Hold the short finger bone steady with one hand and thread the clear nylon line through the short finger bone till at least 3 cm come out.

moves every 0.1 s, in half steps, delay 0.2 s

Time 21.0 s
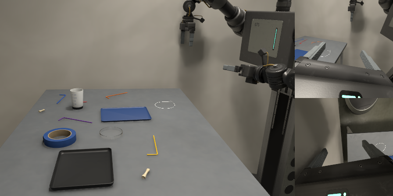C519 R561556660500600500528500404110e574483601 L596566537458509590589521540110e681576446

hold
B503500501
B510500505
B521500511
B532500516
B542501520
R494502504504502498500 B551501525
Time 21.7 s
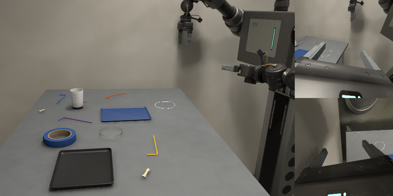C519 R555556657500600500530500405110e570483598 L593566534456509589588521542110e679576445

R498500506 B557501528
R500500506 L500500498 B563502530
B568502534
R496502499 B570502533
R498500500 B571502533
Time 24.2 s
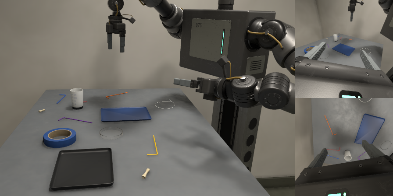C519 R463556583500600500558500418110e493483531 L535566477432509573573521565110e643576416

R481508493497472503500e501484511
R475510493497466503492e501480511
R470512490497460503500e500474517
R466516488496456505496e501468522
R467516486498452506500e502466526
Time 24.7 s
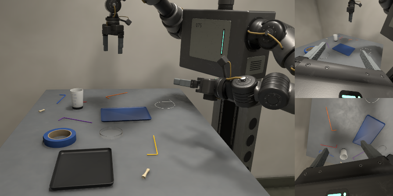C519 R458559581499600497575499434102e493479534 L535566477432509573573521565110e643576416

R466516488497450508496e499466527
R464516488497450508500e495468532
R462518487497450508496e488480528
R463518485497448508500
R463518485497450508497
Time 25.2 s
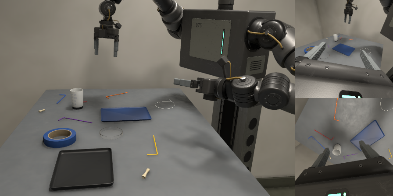C519 R450563578495600494595502470090e492472540 L535566477432509573573521565110e643576416

R465520486499450508500
R464520488499450508496
R464520488499450508500
R464520488499450508496
R465520486499450510500
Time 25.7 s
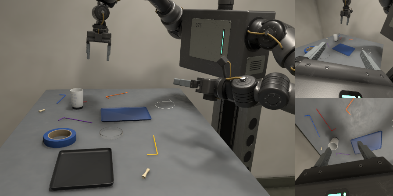C519 R441568575493599490599508512083e486476542 L535566477432509573573521565110e643576416

R463520485499450510496
R462518487499450510500
R464520488501450511496
R464520488500450513500
R465522486500450513497e480516510
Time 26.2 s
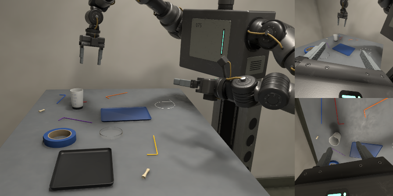C519 R432573572490599486584516551071e481481544 L535566477432509573573521565110e643576416

R463520485500450513500e480502521
R465520486502452511496e481500523
R462520487502450513500
R462522487502450513496
R464522488502452513500
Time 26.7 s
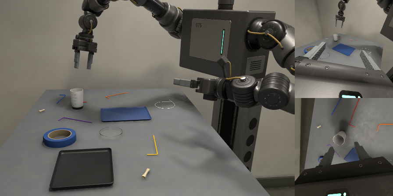C519 R423578568487598482554522581064e476483547 L535566477432509573573521565110e643576416

R464524488502452513496
R464522488501452515500
R464522488503450516497
R464522488503452516500
R463524485503452516496
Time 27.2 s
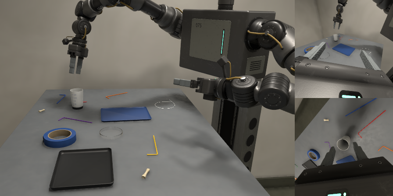C519 R414583565485596478514524596053e470491549 L535566477432509573573521565110e643576416

R463524485503452516500
R464524488505452516496
R464524488505452516500
R465524486505452516496
R463524485504452518500
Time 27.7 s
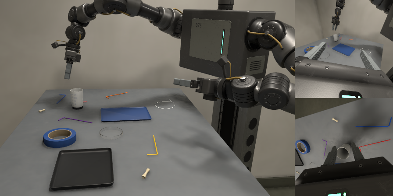C519 R406589562482595475476520595045e467497550 L535566477432509573573521565110e643576416

R464524488504452518497
R464524488504454518500
R466524488505456516497
R468520489505460516500
R472518488504464514500
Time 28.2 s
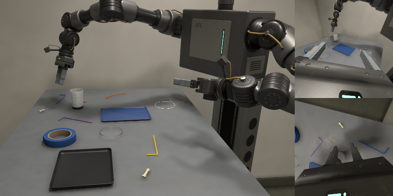C519 R397595559479593471436509576035e461507554 L535566477432509573573521565110e643576416

R478514490502472511500
R483512494503478510500
R489508496502484507500
R492506497501490504497
hold
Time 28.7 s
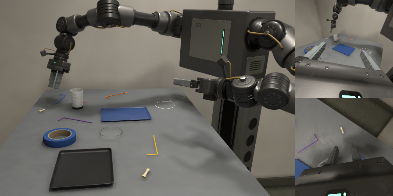C519 R392599557478592469419501559035e459513556 L535566477432509573573521565110e643576416

R498500499499498502500
hold
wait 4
R497504497
R494512492500498500500
R489524483500496500500
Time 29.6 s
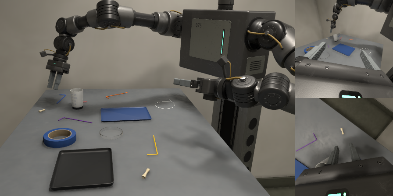C519 R391599556478592468418500557032e458513557 L535566477432509573573521565110e643576416

R483536475500494500496
R478546467500492500500
R473550461500490500497
R475548462500490500500
R477542469500492500500
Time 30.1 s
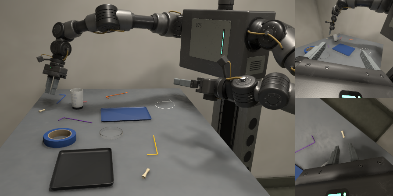C519 R387606551479592467415500553027e456521560 L535566477432509573573521565110e643576416

R484530478500494500500
R490520486
R494510492499498502500
hold
hold
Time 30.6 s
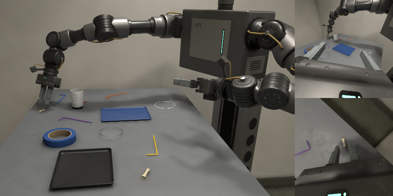C519 R383614545482592466413500549027e453529566 L535566477432509573573521565110e643576416

hold
hold
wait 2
R499504497500500500497
R498510495500498500500
R495520490
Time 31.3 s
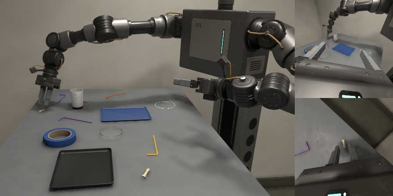C519 R383615544481592466412500548027e453530566 L535566477432509573573521565110e643576416

R493528489500496500500
R493528489
R496522494
R499514497498500499500
R501510498498500499497
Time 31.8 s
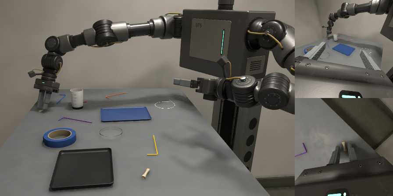C519 R382620542482592466411500546024e452536571 L535566477432509573573521565110e643576416

hold
R500502500500500500500
hold
hold
hold
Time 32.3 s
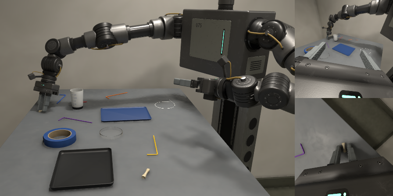C519 R382622542482592465411500546021e452538573 L535566477432509573573521565110e643576416

hold
R500504500
R500506500
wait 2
R500506500500500500479
hold
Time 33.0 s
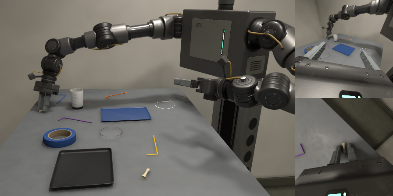C519 R382622542482592465411500546021e452538573 L535566477432509573573521565110e643576416

hold
hold
hold
R498498499
R498488499
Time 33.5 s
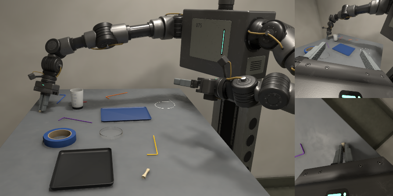C519 R382622542482592465411500546008e452538573 L535566477432509573573521565110e643576416

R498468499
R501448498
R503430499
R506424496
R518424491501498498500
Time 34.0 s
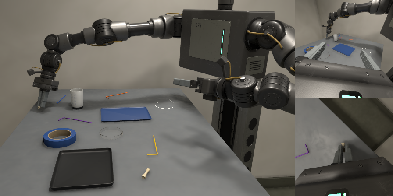C519 R382613542482592465411500546008e452531569 L535566477432509573573521565110e643576416

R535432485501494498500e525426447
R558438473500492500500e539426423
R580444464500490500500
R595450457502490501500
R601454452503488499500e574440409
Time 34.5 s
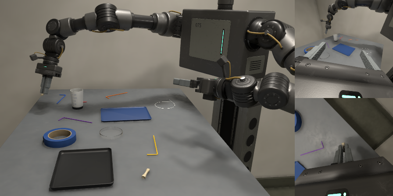C519 R391597537483592464409500542008e460514554 L534566477432509573573521565110e643576416

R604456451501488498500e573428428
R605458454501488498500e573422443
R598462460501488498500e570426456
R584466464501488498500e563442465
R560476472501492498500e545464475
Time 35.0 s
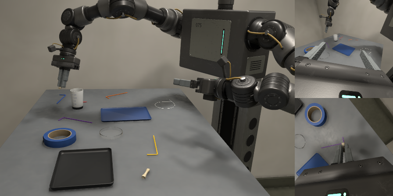C519 R413587527486592463406500535008e474501539 L535566477432509573573521565110e643576416

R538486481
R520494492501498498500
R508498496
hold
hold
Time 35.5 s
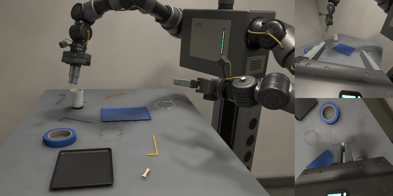C519 R425583522489592463405500530008e485492532 L535566477432509573573521565110e643576416

B497500496
B489500484
B477501468
R501496511 B466501457
L505496512 B458501450
B453502442
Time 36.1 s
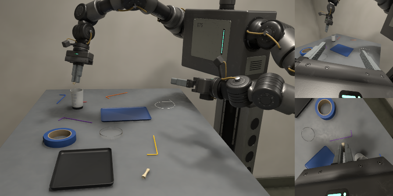C519 R426583534487593464407500536008e487492542 L533567482437508577577520561110e637576416

R504498501 B452502438
L498500498 B454501442
B461501450
B469500459
R498500496 B481499476
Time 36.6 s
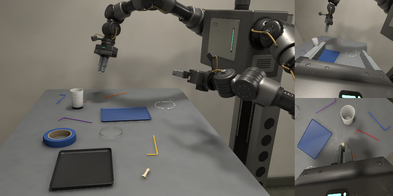C519 R448583584479592467417500556008e508492576 L540566509455509589588521542110e627576420

R496502492 L496502494
R496502490
hold
L498502500
hold
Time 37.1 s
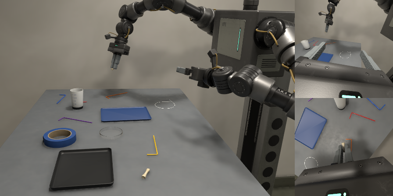C519 R458583598476592470421500562008e518492587 L545566517462509592591521535110e624576422

hold
hold
hold
hold
hold
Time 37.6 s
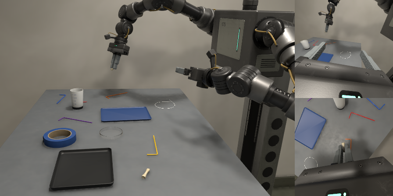C519 R458583599476592469422500562008e518492587 L544566518463509592591521535110e623576422

L502498502
L500500502 B500500500
L496502502498500500500
L494506508494500500496
L491510514488500500500
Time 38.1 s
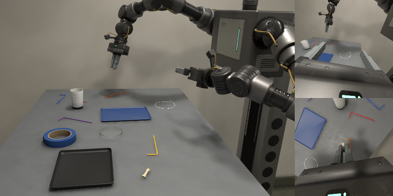C519 R458583599476592470422500562008e518492587 L544566518463509592591521535110e623576422

L487514521482502501491
L483518527476502499500
L479522533472504499493
L476528541466504499500
L474530547462504499493
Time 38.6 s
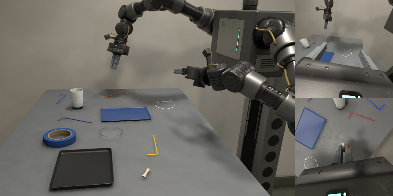C519 R458583599476592470422500562008e518492587 L541569522464521591592525531095e611577424

L474532549460506499500
L476532549458506500492
L478532547458508498500
L482530549458508498493e364444553
L484532549458508498500e370428555
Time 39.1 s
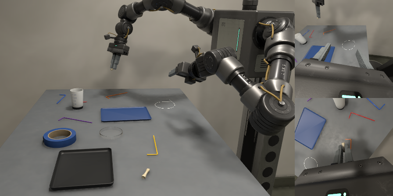C519 R458583599476592470422500562008e518492587 L536576532468545583593532519079e587575430

L488532548458510498493e374416563
L490530548460512495500e383412572
L492528548460512495493e389406584
L494528550460512495500e399408594
L498530550460512495493e410408605
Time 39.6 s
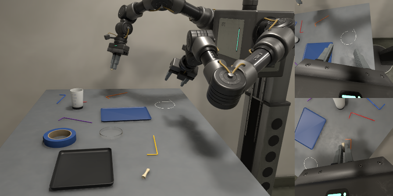C519 R458583599476592470422500562008e518492587 L532585545476574563594533498059e552554449

L502530550460514493500e422410611
L504528550462514491492e436414614
L506526550462514491500e447416624
L508526550462514491494e457420630
Re502500500 L512526550464514491500e471428631
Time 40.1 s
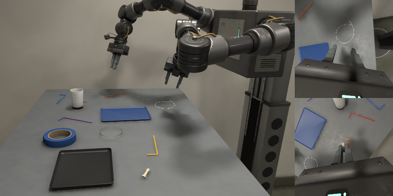C519 R458583599476592470422500562008e518492587 L531592557486591538594524478043e534533475

L512522550466514491495e481434625
L514520544470514491500e492440616
L511516538474512491496e502448608
L509514530478510493500e505462588
L507510524484508495500e507474568
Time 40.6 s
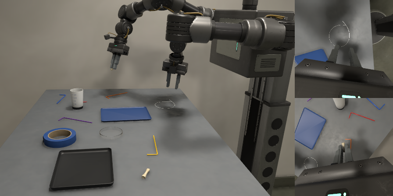C519 R458583599476592469422500562008e518492587 L534598569496599511592508462028e530518505

L507508516490506496500e508478550
L504504510494502498500e507482534
L502502504e505488518
Le500498502
L500500500500500500500
